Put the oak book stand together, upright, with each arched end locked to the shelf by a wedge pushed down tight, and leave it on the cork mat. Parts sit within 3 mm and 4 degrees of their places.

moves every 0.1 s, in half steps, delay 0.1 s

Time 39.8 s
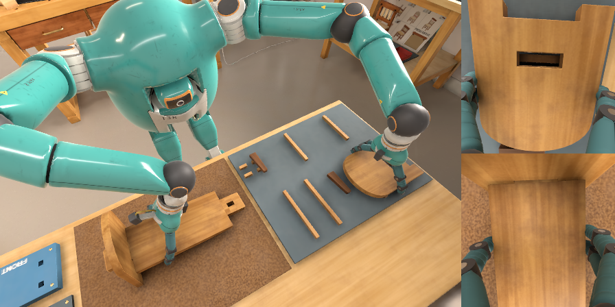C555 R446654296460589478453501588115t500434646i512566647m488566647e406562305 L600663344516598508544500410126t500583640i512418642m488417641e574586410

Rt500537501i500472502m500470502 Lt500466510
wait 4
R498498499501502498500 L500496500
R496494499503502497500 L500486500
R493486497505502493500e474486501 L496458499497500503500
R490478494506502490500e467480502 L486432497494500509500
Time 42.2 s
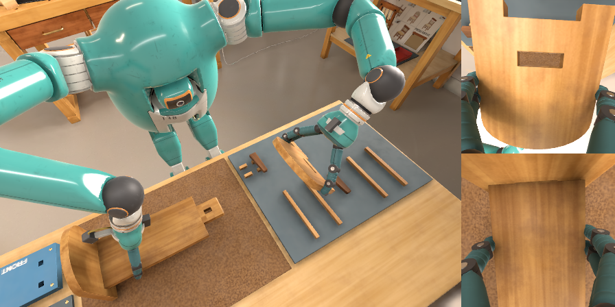C555 R431650288470594485454500589114t500435646i512566647m488566647e383559305 L534629329435569467545500411126t500583641i512419643m488419642e577583423

L394516475481500538500e498556482
L394522475478500539500e494574478
L396536476481500538500
L407546479482500536500
L421558482484500530500
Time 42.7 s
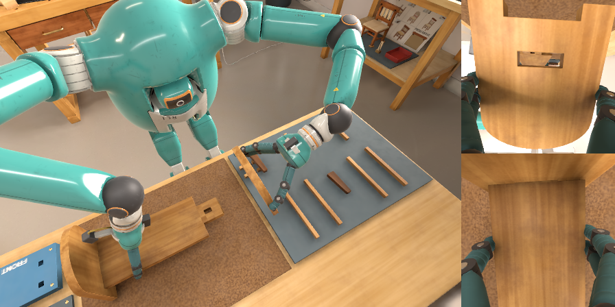C555 R431650288470594484454500589114t500435646i512566647m488566647e383559305 L505633322417536458545500411126t500583641i512419643m488419642e576599418

L449550488489498522500
L474534494494498510500
L492518499
L497506501499500502500
hold
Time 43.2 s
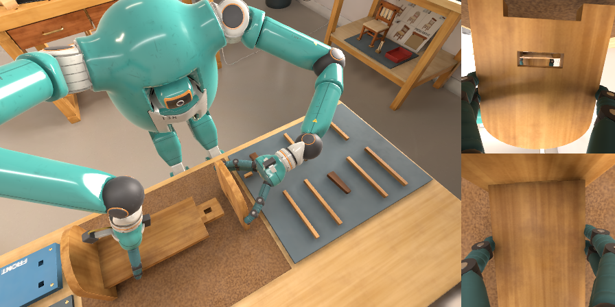C555 R431650288470594484454500589114t500435646i512566647m488566647e383559305 L493643319413518455546500411126t500583641i512419643m488419642e570618415

hold
L499500502
hold
L499502504
L499502504499500502500
L499502504
L499504502
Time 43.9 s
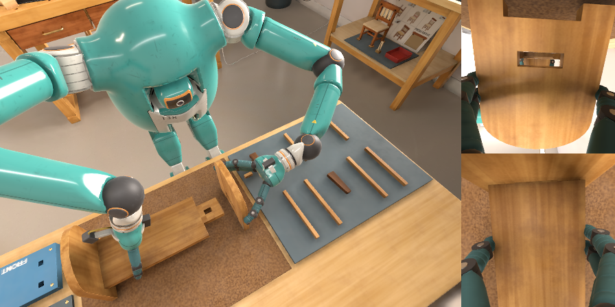C555 R431650288470594485454500589114t500435646i512566647m488566647e383559305 L492644320412517455546500411126t500583641i512419643m488419642e570619415

L499506502
L502508501
L502508501
L500510500
Rt500536501i500472503m500469503 L500498500
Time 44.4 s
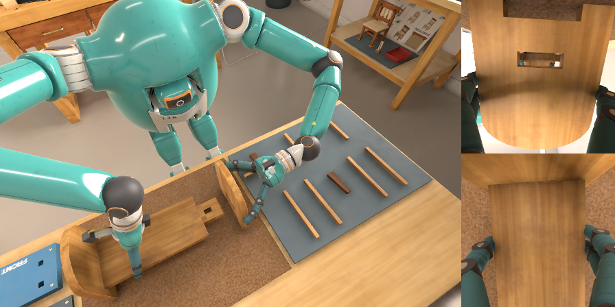C555 R431650288470594484454500589114t500435646i512566647m488566647e383559305 L492645320412516455546500411126t500583641i512419642m488419642e570621415

hold
hold
hold
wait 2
L500502500
L500506500
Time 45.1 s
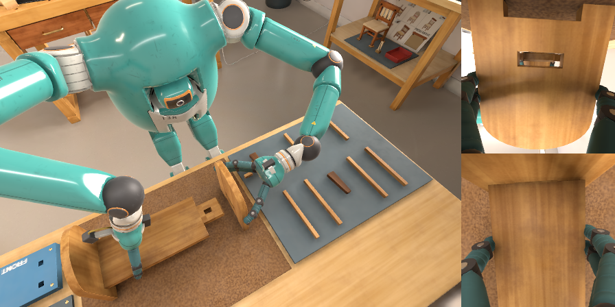C555 R431650288470594484454500589114t500435646i512566647m488566647e383559305 L492645320412517455546500411126t500583641i512419643m488419642e570620415

hold
hold
R504496501
R507496503
R510496506499500497500
R510496506
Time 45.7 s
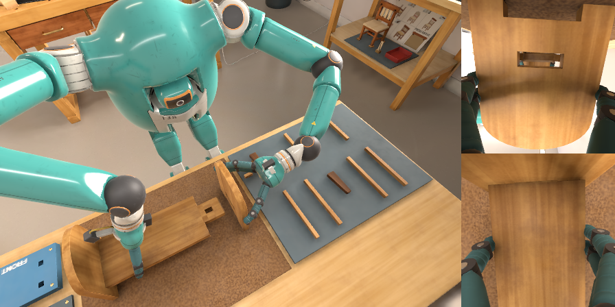C555 R432650288470594484454500589114t500435646i512566647m488566647e384559305 L492645320412517455546500411126t500583641i512419642m488419642e570621415

R510496506
R511496504
R511496504501500498500
R511496504
R510496506 Lt500467509m500531509
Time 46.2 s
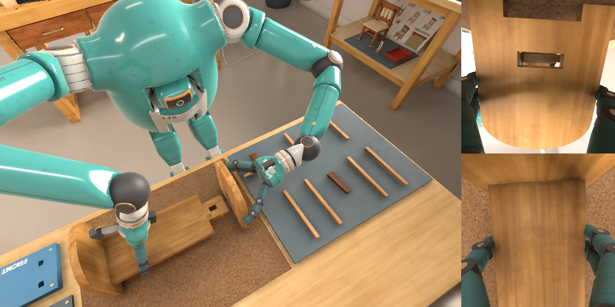C555 R434650290472595484454501589114t500435646i512566647m488566647e385559305 L492645320412517455546500411126t500583641i512419642m488419642e570621415

R512496507
R512496507
R511496504
R511496504
R511496504
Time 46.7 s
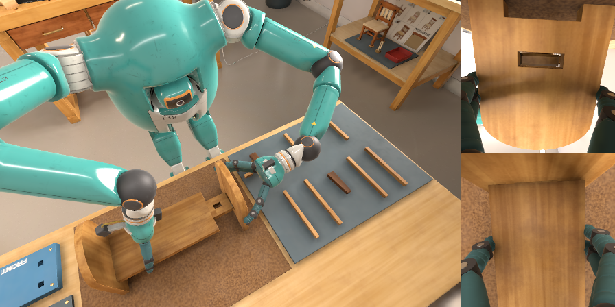C555 R437650291472595484454501589114t500435646i512566647m488566647e388559305 L492645320412517455546500411126t500583640i512420643m488419642e570621415

R510496506
R510496506
R510496506
R511496504
R511496504
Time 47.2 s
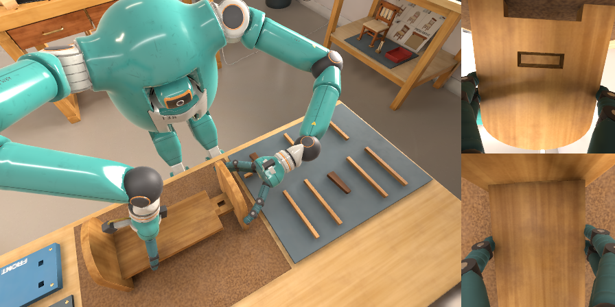C555 R440650293472595484454501589114t500435646i512566647m488566647e390559305 L492645320412517455546500411126t500583640i512420643m488419642e570621415

R511496504
R510496506
R510496506
R510496506m500468503
R511496504
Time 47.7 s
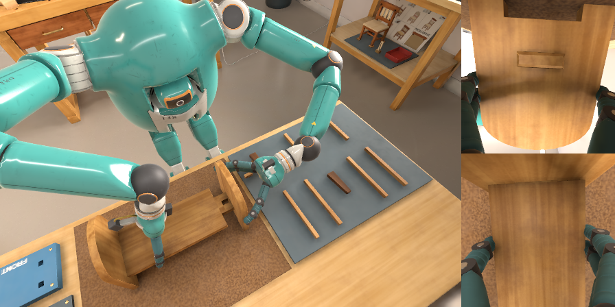C555 R443650294472595484454501589114t500435646i512566647m488566647e393560304 L492645320412517455546500411126t500583640i512420643m488419642e570621415

R511496504
R510496506
R510496506
R510496506
R511496504
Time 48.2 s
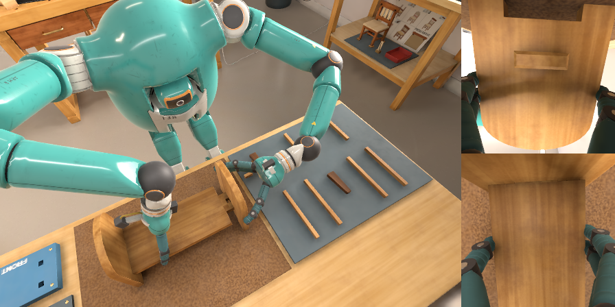C555 R446650295472595484454501589114t500435646i512566647m488565647e396560304 L492645320412517455546500411126t500583640i512420643m488419642e570621415

R511496504
R511496504
R510496506
R510496506
R510496506
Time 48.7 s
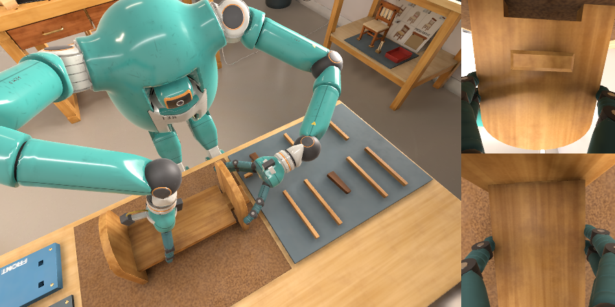C555 R448650297472595484454501589114t500435646i512566647m488565647e398560304 L492645320412517455546500411126t500583640i512420643m488419642e570621415

R511496504
R511496504
R509496506
Re509494504
hold
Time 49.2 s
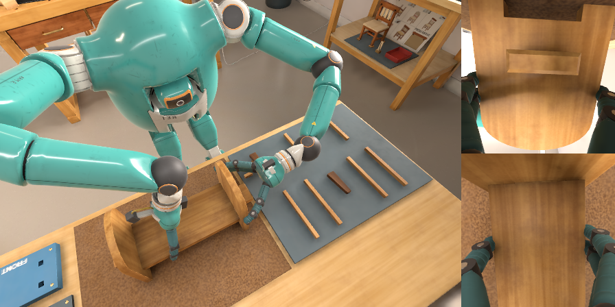C555 R451650298472595484454501589114t500435646i512566647m488565647e401560305 L492645320412517455546500411126t500583640i512420643m488419642e570621415

R502496501
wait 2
R502498501501500498500 L500504500
R502500501
R502500501503500499500
R502500501503500499500
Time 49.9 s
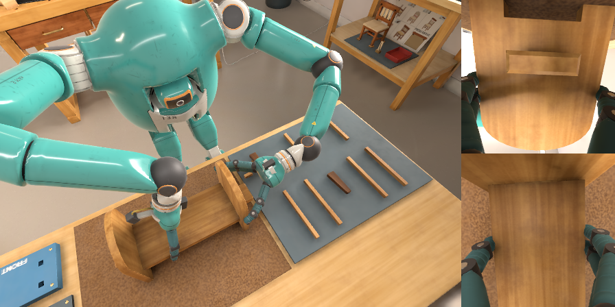C555 R451651298473595485454501589114t500435646i512566647m488565647e400560305 L492645320412517455546500411126t500583640i512420643m488419642e570621415

hold
hold
R500496500 L500500500500500500500
hold
hold
hold
L500498500t500466510i500527508m500529509
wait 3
R500500500t500525502i500481503m500477503 L500500500t500476508i500518506m500520507
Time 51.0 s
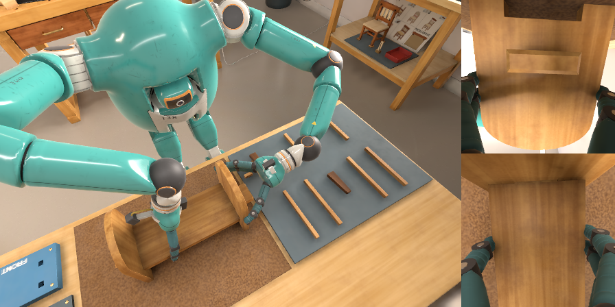C555 R451651298473595486454501589114t500435646i512566647m488566647e400560304 L492645320412517455546500411126t500583640i512420643m488419642e570621415

Rt500507501i500495501m500493501 Lt500493503i500505502m500506502
Rt500499500i500501500m500501500 Lt500501500i500499500m500499500
Rt500498500i500502500m500502500 Lt500502499i500498499m500498499
Rt500497500i500503500m500503500 Lt500502498i500497498m500497498
Rt500496500i500504500m500504500 Lt500504497i500496497m500496497
Rt500491498i500508498m500509498 Lt500509493i500490493m500490493
Ri500506499m500506499 Lt500506495i500493495m500493495
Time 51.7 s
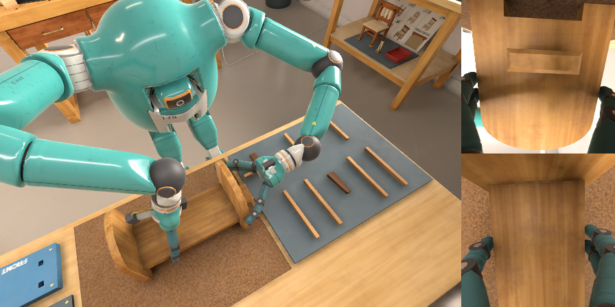C555 R451651298473595486454501589123t500430646i512570647m488570647e400561304 L492645320412516455546500411126t500587638i512416640m488415640e570621415

Rt500495499 Lt500503498m500496497
Lt500499500
Lt500499501
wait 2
R501500503 L502502501
R501498503 L505504504
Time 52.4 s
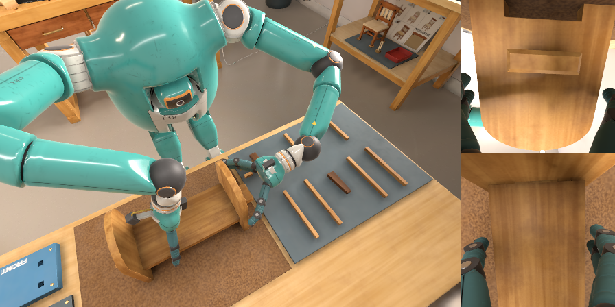C555 R451651298473595486454500589126t500422644i512576645m488576646e400561304 L492645320412517455546500411126t500592634i512409636m488409635e570621415

R506486502 L514500508
R507474503 L523496513
R510464506 L530494516
R510464506 L532494517
R509472504 L526494515
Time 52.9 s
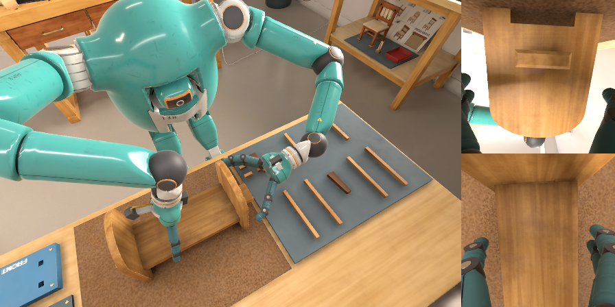C555 R453645299473595486454501589126t500422644i512576645m488576646e400558305 L498644323412517455546500411126t500592634i512409636m488409635e571620419

R506484502 L516498508
R502492501
hold
L500500500
hold
R500496500t500507501i500494501m500494501 L502496501500498500500t500495504i500505504m500505504
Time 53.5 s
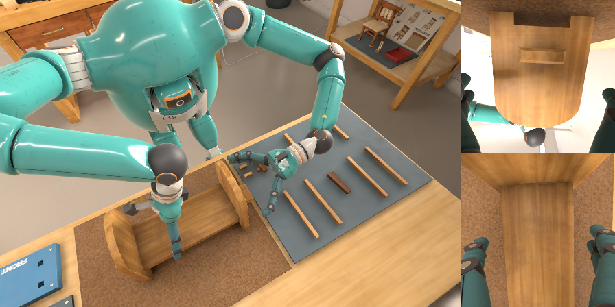C555 R453642299473595486454500589126t500422644i512576645m488576646e400556306 L501644324412517455546500411126t500592634i512409636m488409635e572619422

R500484500t500514501i500487501m500487501 L510488506t500488508i500512508m500512508
R502466501t500514501 L523478513506498502500t500488508i500512508m500512508
R504438501503496499500t500510500i500488500m500488500 L544466526517496507500t500488508i500513508m500512508
R507414505504488500500t500507500i500488500m500489500 L565460536531490510500t500490505i500512505m500511505
R518406514509476499500t500505500i500488500m500489500e493460519 L579464546542486512500t500491503i500512503m500512503
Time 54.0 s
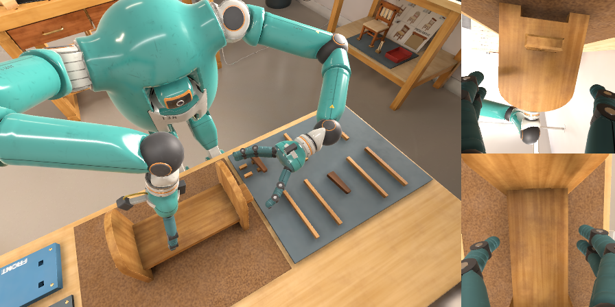C555 R454632299474596486452500588105t500438646i512561647m488560647e399553307 L508638328413518453549509413126t500579644i512423645m488422645e574614426

R532410521511466500500t500505500i500488500m500489500e507462520 L584472548547484516500t500492501i500511501m500512501
R548418532513460499500t500506500i500488500m500489500 L588478550549482517500i500512500m500512500
R559432541513458499500t500507500i500488500m500489500 L590482550551480518500t500496500i500511500m500512500
R570448547513456499500t500508500i500488500m500488500 L590482550551480518500t500492500i500511500m500512500
R576464553513456499500t500509500i500488500m500488500 L588482550548478519500t500490500i500511500m500512500
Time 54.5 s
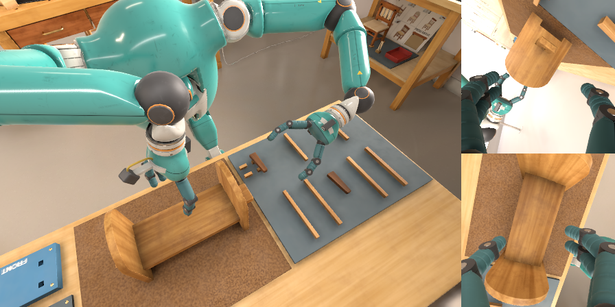C555 R466610308479597488425492566078t500447646i512542647m488544647e402545312 L532632341418528450557552437109t500568646i512442647m488442647e578594441

R581478557512458496500t500509500i500488500m500488500 L590482550548476519500t500490500i500511500m500512500
R582490558512458496500t500509500i500488500m500488500e569502521 L590484550548476519500t500491500i500511500m500512500
R584498559512456496500t500509500i500490500m500488500 L588482550546476520500t500492500i500512500m500512500
R586500560510456495500t500511500i500495500m500494500 L585482546544476519500t500491500i500512500m500512500
R584506559509456495500t500512500i500496500m500495500 L578488542542476519500t500491500i500512500m500512500
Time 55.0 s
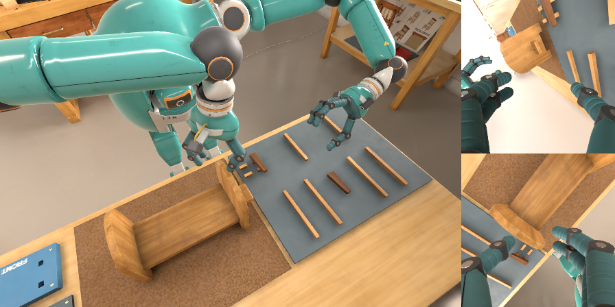C555 R488606323486599493405488529048t500461646i512526647m488526647e420545317 L557627354424538447554582480077t500553646i512458647m488459647e576580451

R582514558509456495500t500513500i500498500 L566494535535478516500t500490500i500512500m500512500
R578530554509456495500t500504499i500495499m500495499 L539500520524484510500t500490500i500512500m500512500
R571546549509456495500t500513496i500489497m500489497 L516504504513492505500t500490500i500506500m500505500
R559564542507456492500t500505498i500497499m500497499 Lt500489500i500506500m500505500
R551578535507456492500t500502501i500503501m500503501 Lt500488500i500504500m500503500
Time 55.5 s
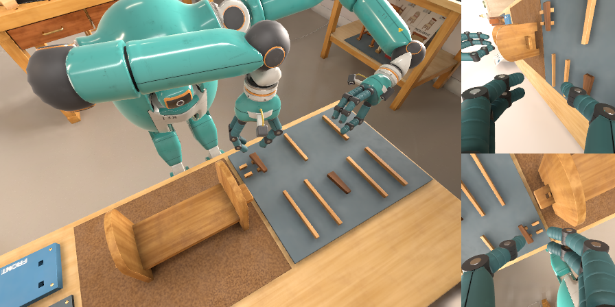C555 R509614338492600496401491487023t500477644i512518645m488518645e439553324 L569627360428543446547588508048t500538646i512473647m488474647e575577453

R543588532507456494500t500497502e534552507 L500500500500500500500t500487500
R538592528505458493500e531552508 L500500500t500495499i500505499m500505499
R531592521505462493500m500502500e521554502 Lt500486496i500512497m500512497
R522586515505468493500i500501500 Lt500497500i500499500m500499500
R512564509502480494500 Li500497501m500496501
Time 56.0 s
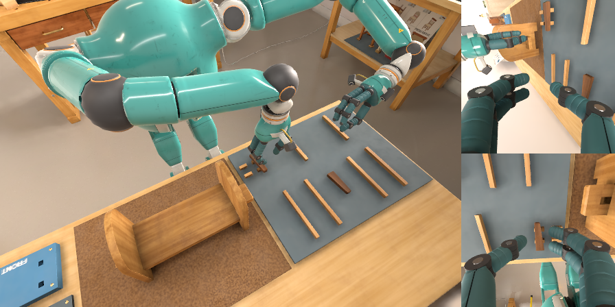C555 R520638345498600500413498451029t500476645i512522647m488522647e449567326 L569627360428543446546588508022t500522644i512483645m488483645e575577453

R505540504501490498500
R501518503
Lt500501500i500499500m500499500
hold
hold
R496508505
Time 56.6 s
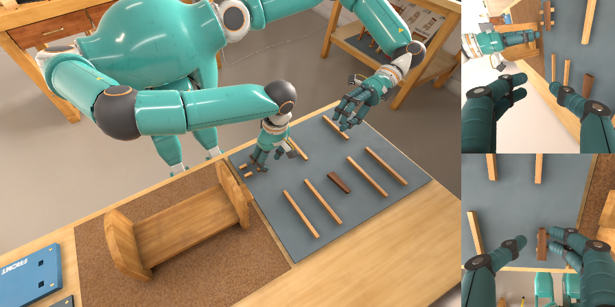C555 R521645346499600500417500445030t500476645i512523647m488523646e450574326 L569627360428543446547588508029t500524646i512478647m488477647e575577453

R490520509
R482536514499500497500
R477546519
R483546517
R489540511
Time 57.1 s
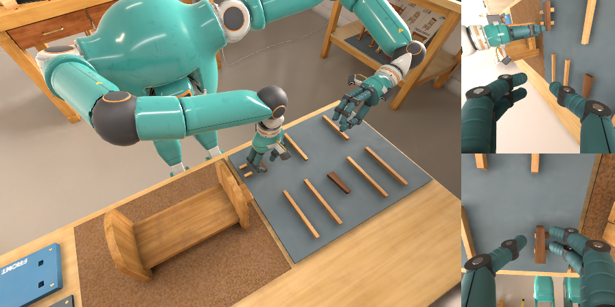C555 R518652349501600500417500445030t500476645i512523647m488523646e449576324 L569627360428543446547588508030t500524646i512477647m488477647e575577453

R494526504
R497514501
R500506500
hold
hold
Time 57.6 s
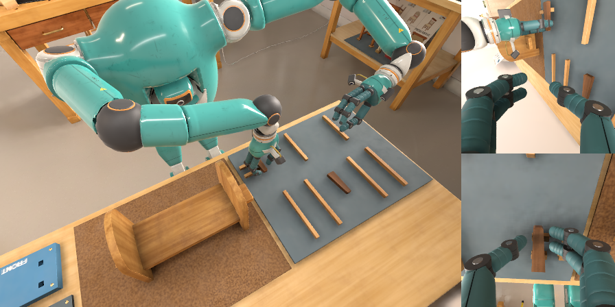C555 R516658350501600500417500445030t500476645i512523647m488523646e449579323 L569627360428543446547588508030t500524646i512477647m488477647e575577453

hold
Rt500505500i500495500m500495500
hold
Rt500505500i500495500m500495500
Rt500505500i500495500m500495500
Rt500505500i500495500m500495500
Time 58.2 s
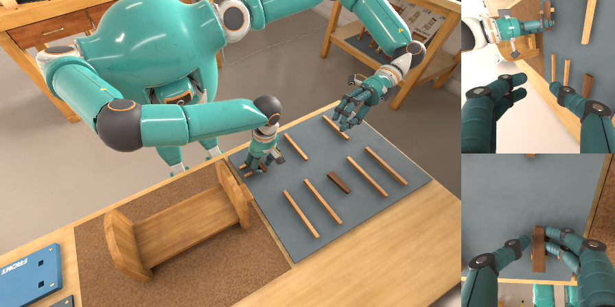C555 R516659351501600500417500445020t500481645i512518647m488518647e449579323 L569627360428543446547588508030t500524646i512477647m488477647e575577453

Rt500505500i500495500m500495500
Rt500505500i500495500m500495500
Rt500501500i500499500m500499500
Rt500512494i500491496m500491496
Rt500523488i500482492m500482492
Rt500530482i500476488m500476488
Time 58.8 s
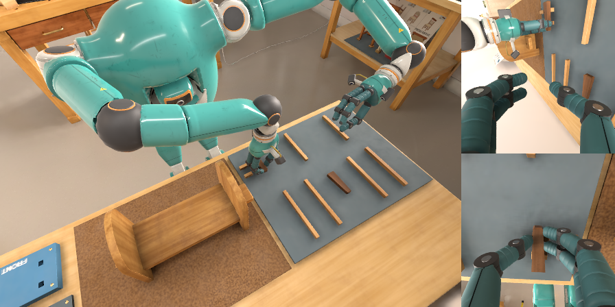C555 R516658350501600500417500445011t500485646i512514647m488514647e449579323 L569627360428543446547588508030t500524646i512477647m488477647e575577453

hold
Rm500476488
Rt500528484i500476488
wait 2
R500494500
R500484500500502500500
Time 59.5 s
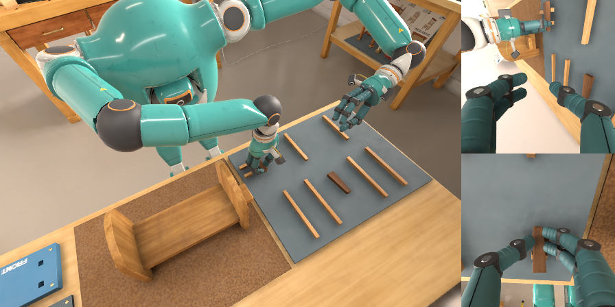C555 R516659350501600500417500445009t500488644i512513646m488514646e449579323 L569627360428543446547588508030t500524646i512477647m488477647e575577453

R502466501501508498500
R506452500501516496500
R513450499505536493500
R520458497508554490500
R527468496511566487500
